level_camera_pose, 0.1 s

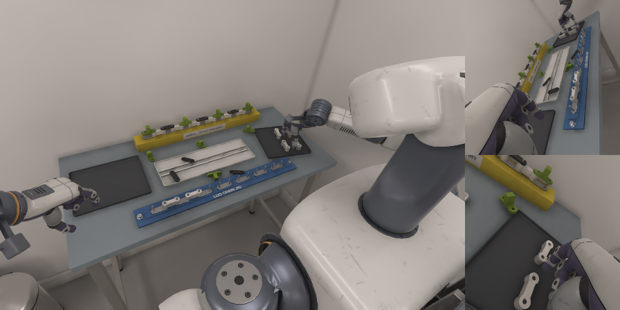R 288 658 851, 0 100 0, -31 0 95, 45, tips 15 6 124, 15 87 125, 7 44 74, -10 40 66, -22 39 59. L -294 511 340, 13 97 22, -49 26 -83, 34, tips 15 -13 124, 15 -80 125, 7 -43 74, -10 -40 66, -22 -39 60. Base. Camera 712, 5 67 74, 100 -8 0
R572664463500600500469500595045t500500500i500500500m500500500r500500500l500500500 L426628335513597522451526417034t500500500i500500500m500500500r500500500l500500500 B500500500

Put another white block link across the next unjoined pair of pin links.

R572665463500600500469500595045i500501500l501500499 Lt499501500
